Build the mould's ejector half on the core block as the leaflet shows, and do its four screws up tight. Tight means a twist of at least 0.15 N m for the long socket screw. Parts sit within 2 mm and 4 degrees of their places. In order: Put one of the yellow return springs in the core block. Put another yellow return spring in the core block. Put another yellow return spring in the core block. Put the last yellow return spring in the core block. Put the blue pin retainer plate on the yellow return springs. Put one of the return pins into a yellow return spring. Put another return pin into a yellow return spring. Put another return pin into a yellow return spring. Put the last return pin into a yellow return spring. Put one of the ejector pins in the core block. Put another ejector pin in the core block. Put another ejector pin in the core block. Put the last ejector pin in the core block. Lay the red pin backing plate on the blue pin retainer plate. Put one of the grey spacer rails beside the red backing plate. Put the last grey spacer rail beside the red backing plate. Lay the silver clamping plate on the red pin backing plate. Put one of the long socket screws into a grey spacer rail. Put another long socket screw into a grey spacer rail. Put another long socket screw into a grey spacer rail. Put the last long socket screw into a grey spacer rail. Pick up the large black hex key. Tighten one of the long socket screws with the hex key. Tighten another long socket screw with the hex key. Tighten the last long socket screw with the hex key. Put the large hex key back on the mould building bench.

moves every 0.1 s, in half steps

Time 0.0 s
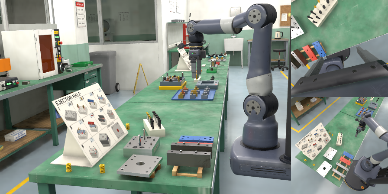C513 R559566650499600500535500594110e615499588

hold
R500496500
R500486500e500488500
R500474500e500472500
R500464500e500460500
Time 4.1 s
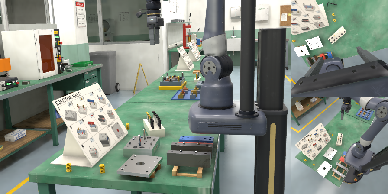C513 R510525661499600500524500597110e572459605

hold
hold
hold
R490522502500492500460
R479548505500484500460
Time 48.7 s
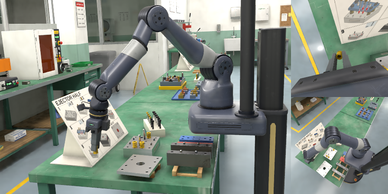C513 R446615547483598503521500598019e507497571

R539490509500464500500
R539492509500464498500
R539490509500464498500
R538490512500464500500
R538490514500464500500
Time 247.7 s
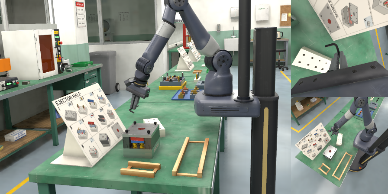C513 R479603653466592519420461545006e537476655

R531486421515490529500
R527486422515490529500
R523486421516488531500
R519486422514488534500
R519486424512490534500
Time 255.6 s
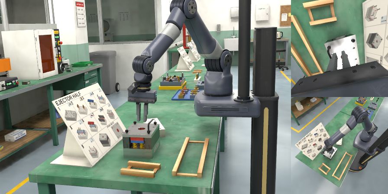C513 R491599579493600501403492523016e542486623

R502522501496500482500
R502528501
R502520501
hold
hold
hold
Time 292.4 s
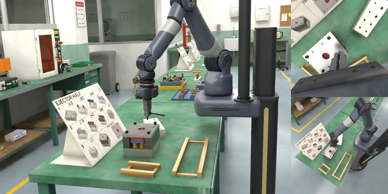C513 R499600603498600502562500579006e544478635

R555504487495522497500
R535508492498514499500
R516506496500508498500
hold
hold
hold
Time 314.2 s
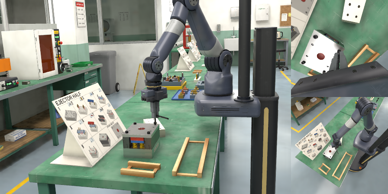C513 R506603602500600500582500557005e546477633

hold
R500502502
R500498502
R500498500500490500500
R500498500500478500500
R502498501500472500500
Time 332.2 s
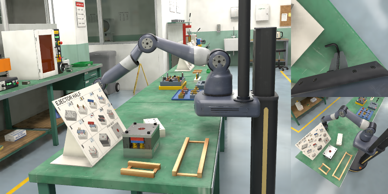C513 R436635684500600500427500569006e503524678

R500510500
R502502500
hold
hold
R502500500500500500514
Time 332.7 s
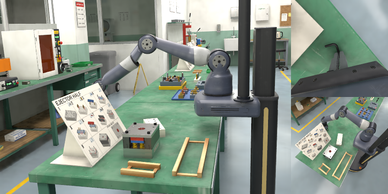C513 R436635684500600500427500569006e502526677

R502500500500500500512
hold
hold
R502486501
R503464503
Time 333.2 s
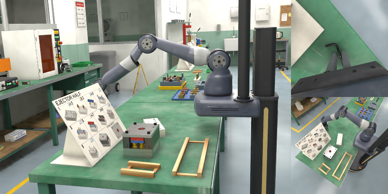C513 R436634684500600500427500569018e503525677

R508438506500500500527
R515416513
R521404520
R523400521
R523412517
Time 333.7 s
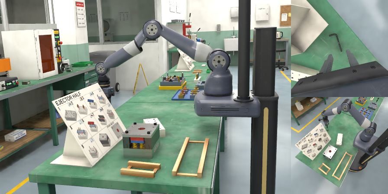C513 R440610688499600500427500569045e510508679

R518432514
R511458510
R505482505
hold
hold
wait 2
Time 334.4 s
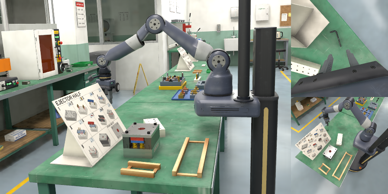C513 R442603690500600500427500569045e514501679

R504498499
hold
hold
hold
hold
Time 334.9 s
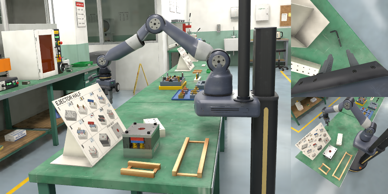C513 R442603690500600500427500569045e514501679

hold
hold
hold
hold
hold
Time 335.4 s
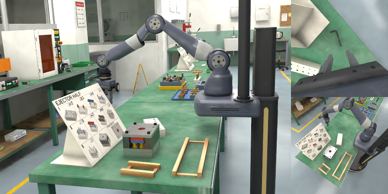C513 R442603690500600500427500569045e514501679

done
